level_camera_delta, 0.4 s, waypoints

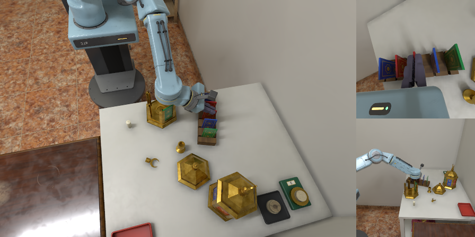R 153 607 365, 83 55 -6, -7 0 -100, 2. Camera 707, 4 88 48, 100 -5 0

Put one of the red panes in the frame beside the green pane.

R491411500500502500498
